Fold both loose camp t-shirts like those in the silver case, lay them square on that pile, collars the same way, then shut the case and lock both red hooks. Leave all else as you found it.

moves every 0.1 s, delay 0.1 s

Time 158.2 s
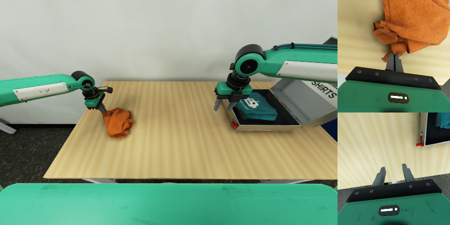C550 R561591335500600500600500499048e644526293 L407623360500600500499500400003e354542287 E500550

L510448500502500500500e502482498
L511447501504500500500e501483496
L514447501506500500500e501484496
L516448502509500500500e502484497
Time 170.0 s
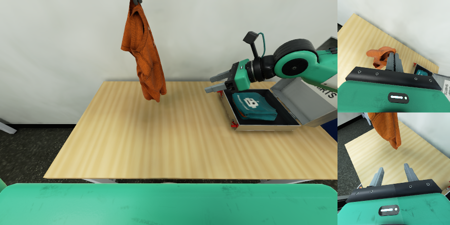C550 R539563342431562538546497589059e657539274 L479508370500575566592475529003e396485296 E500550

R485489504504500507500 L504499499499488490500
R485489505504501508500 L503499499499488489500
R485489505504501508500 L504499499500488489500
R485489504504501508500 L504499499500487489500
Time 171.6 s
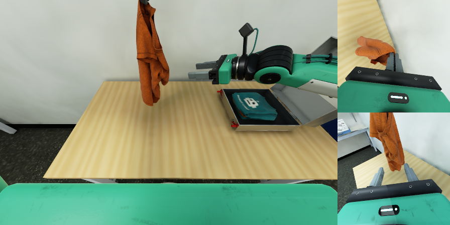C550 R523551347419534548550499586059e653539283 L485507370500577564551445566003e401482297 E500550

hold
L498499498
hold
hold
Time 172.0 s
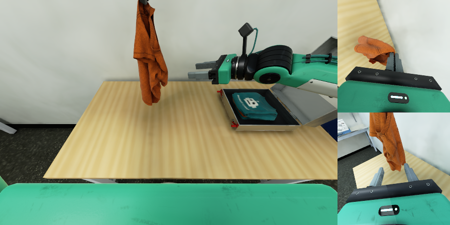C550 R523551347419534548550499586059e652539283 L485507370500577564551445566003e401482297 E500550

hold
hold
hold
hold
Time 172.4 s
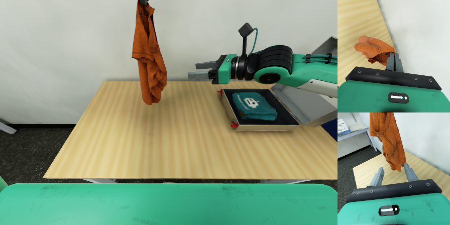C550 R523551347419534548550499586059e652539283 L484507370500577564551445566003e401482297 E500550

hold
hold
hold
hold
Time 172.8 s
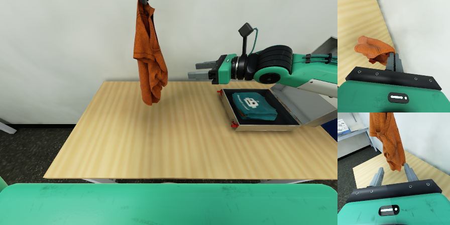C550 R523551347419534548550499586059e652539283 L484507370500577564551445566003e401482297 E500550

hold
hold
hold
hold
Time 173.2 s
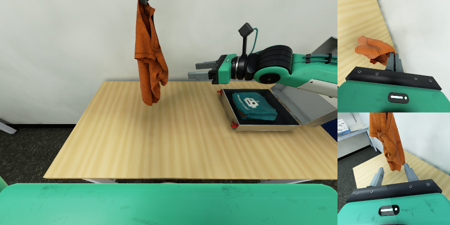C550 R523551347419534548550499586059e652539283 L484507370500577564551445566003e401482297 E500550

hold
hold
hold
hold
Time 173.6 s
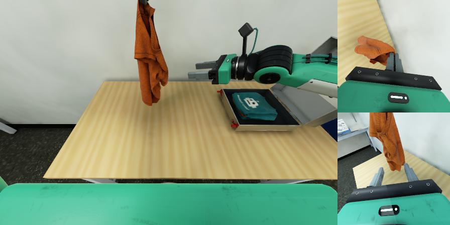C550 R523551347419534548550499586059e652539283 L484507370500577564551445566003e401482297 E500550

hold
hold
hold
hold
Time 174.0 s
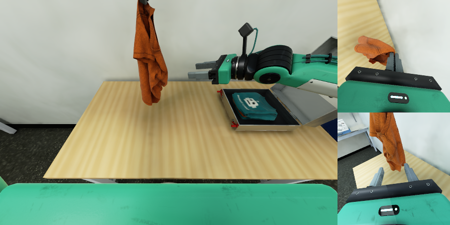C550 R523551347419534548550499586059e652539283 L485507370500577564551445566003e401482297 E500550

hold
hold
R493500504500499501500
R486501510501498502496
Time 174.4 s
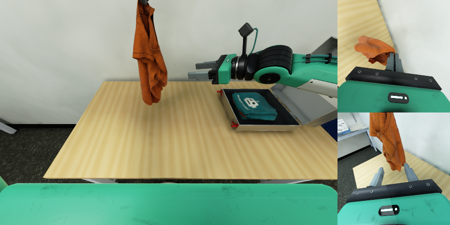C550 R523551347419534547550500586059e652539283 L484507370500577564551445566003e401482297 E500550

R480503515501498502500
R478503517501497503493
R477502518502497503500 L499499499500500499500
R478502518502497503500 L499499498
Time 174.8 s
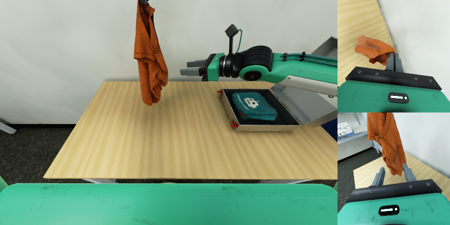C550 R515553354416530544547500588052e647539292 L485507370500577564551445566003e401482296 E500550

R480501515502497503500e484499521
R484501512
R491500506501499501500
R497499501500500501497
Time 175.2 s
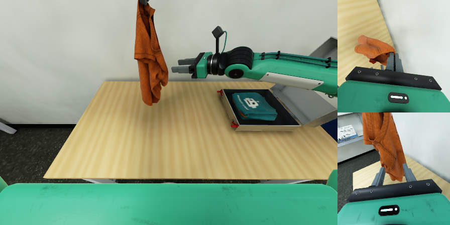C550 R507554361413526542544500590052e641539300 L485508370501577564551444566003e401482296 E500550

hold
R500499498
hold
hold
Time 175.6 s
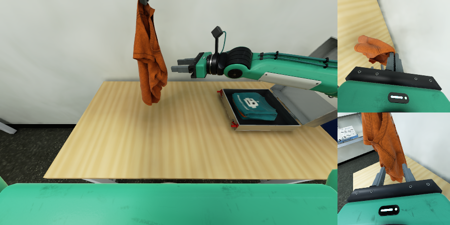C550 R507554361413526542544501590049e641540301 L484508370501577564551444566003e400482297 E500550

hold
hold
hold
hold
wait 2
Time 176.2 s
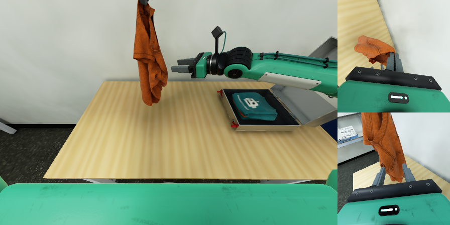C550 R507554361413526542544501590049e641540301 L484508370501577564551444566003e400482296 E500550

hold
hold
hold
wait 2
R496500500
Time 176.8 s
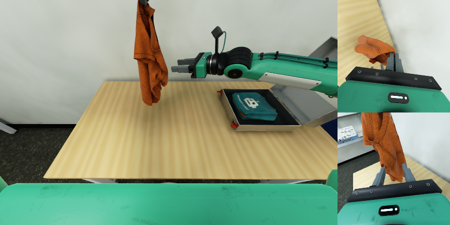C550 R507554361413526542544501590049e641540301 L484508370501577564551444566003e400482296 E500550

R492502503
R488503505
R486504507501499499500
R485504507
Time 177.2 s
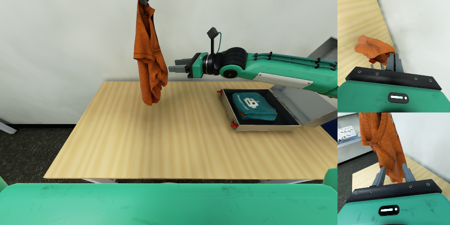C550 R504555363413526542543501590049e638541304 L484508370501577564551444566003e400482296 E500550

R485504507
R485504506
R486504507
R489503506
